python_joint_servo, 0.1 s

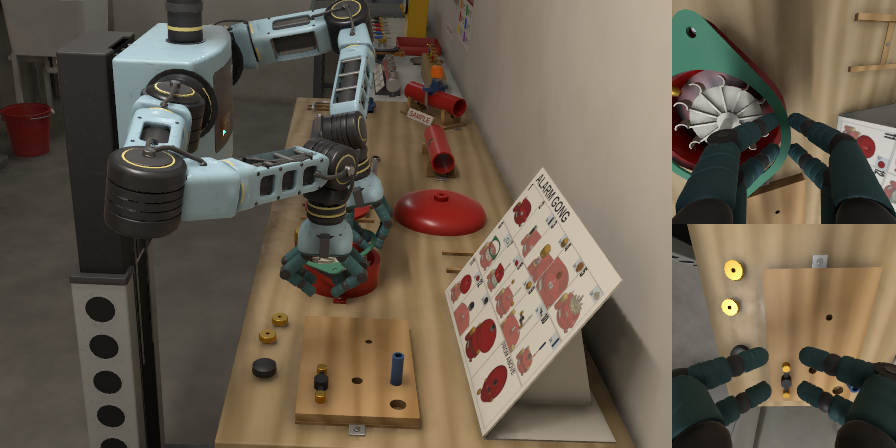R joints 79 90 -88 140 83 -84 50, 316 -297 120, 0 0 -100, 100 0 0, 24, tips 19 -20 109, 19 20 109, -19 20 109, -19 -20 109. L joints 106 7 -116 109 -99 66 100, 401 -30 95, 28 0 -96, 96 -6 28, 7, tips 19 12 132, 19 -12 132, -19 -12 132, -19 12 132. Torso joints 771. Base. Camera 335 -1371 733, 0 91 -41, 100 2 4
right.servo_j([1.383, 1.568, -1.535, 2.441, 1.452, -1.475, 0.880])
right.gripper.move(0.024)
right.move_thumb(0.019, -0.020, 0.109)
right.move_index(0.019, 0.020, 0.109)
right.move_middle(-0.019, 0.020, 0.109)
right.move_ring(-0.019, -0.020, 0.109)
left.servo_j([1.852, 0.121, -2.026, 1.900, -1.734, 1.146, 1.752])
left.gripper.move(0.007)
left.move_thumb(0.019, 0.012, 0.132)
left.move_index(0.019, -0.012, 0.132)
left.move_middle(-0.019, -0.012, 0.132)
left.move_ring(-0.019, 0.012, 0.132)
torso.move(0.771)
base.move(0.000, 0.000, 0.000)

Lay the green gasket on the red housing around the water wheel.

right.move_thumb(0.019, -0.021, 0.108)
right.move_ring(-0.019, -0.019, 0.108)
left.gripper.move(0.000)
left.move_thumb(0.019, -0.004, 0.123)
left.move_index(0.019, 0.011, 0.119)
left.move_middle(-0.019, 0.011, 0.119)
left.move_ring(-0.019, -0.011, 0.119)
